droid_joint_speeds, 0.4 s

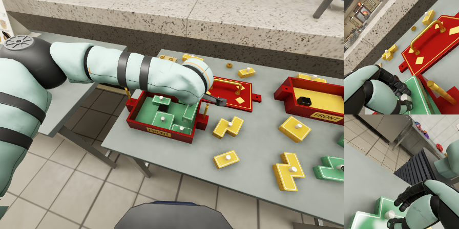R joints 49 108 -61 96 -89 114 -3, 322 -499 60, 0 0 -100, -80 60 0, 22, tips 12 22 105, 20 56 106, 6 57 105. L joints 105 33 -81 106 86 -99 125, 509 -49 99, 0 0 -100, -99 11 0, 7, tips 11 -29 105, 20 -48 106, 5 -49 105. Torso joints 154. Base. Camera 202 1 473, 56 3 -83, 4 -100 -1

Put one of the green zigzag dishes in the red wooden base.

[-0.04, 0.00, -0.02, 0.01, 0.06, -0.12, 0.05, 0.73, 0.000, 0.000, 0.000, 0.000, 0.000, 0.000, 0.000, 0.000, 0.000, -0.01, 0.02, -0.01, 0.07, -0.08, -0.02, 0.18, 1.00, 0.000, 0.000, 0.000, 0.000, 0.000, 0.000, 0.000, 0.000, 0.000, 0.000, 0.000, 0.000, 0.000]
